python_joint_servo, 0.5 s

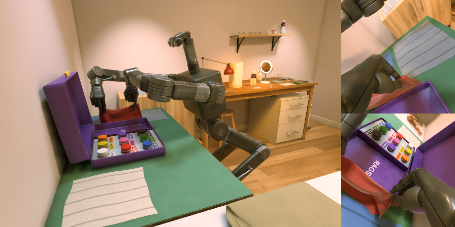R joints 111 24 -82 61 119 -79 -52, 623 -73 120, 1 0 -100, 1 100 0, 0, tips 17 39 125, 26 51 126, 4 49 125, -10 43 56, -22 42 51. L joints 118 22 -88 102 111 -58 -11, 439 -72 121, 0 0 -100, 0 100 0, 0, tips 11 -41 125, 16 -54 126, 7 -45 62, -10 -43 56, -22 -42 51. Torso joints 132. Base. Camera 593 1094 440, -29 -91 -31, -95 32 -4
right.servo_j([1.939, 0.420, -1.439, 1.060, 2.078, -1.377, -0.914])
right.gripper.move(0.000)
right.move_thumb(0.017, 0.039, 0.125)
right.move_index(0.026, 0.051, 0.126)
right.move_middle(0.004, 0.049, 0.125)
right.move_ring(-0.010, 0.043, 0.056)
right.move_little(-0.022, 0.042, 0.051)
left.servo_j([2.057, 0.384, -1.533, 1.776, 1.931, -1.010, -0.199])
left.gripper.move(0.000)
left.move_thumb(0.011, -0.041, 0.125)
left.move_index(0.016, -0.054, 0.126)
left.move_middle(0.007, -0.045, 0.062)
left.move_ring(-0.010, -0.043, 0.056)
left.move_little(-0.022, -0.042, 0.051)
torso.move(0.132)
base.move(0.000, 0.000, 0.000)

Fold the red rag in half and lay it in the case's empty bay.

right.servo_j([1.903, 0.347, -1.483, 1.055, 2.066, -1.282, -0.889])
right.move_thumb(0.018, 0.065, 0.114)
right.move_index(0.020, 0.037, 0.120)
right.move_middle(0.005, 0.038, 0.119)
right.move_little(-0.021, 0.041, 0.052)
left.servo_j([2.007, 0.511, -1.571, 1.870, 1.908, -0.980, -0.257])
left.gripper.move(0.001)
left.move_thumb(0.016, -0.055, 0.122)
left.move_index(0.019, -0.039, 0.122)
left.move_middle(0.007, -0.045, 0.063)
left.move_ring(-0.010, -0.042, 0.056)
left.move_little(-0.021, -0.041, 0.051)
torso.move(0.133)
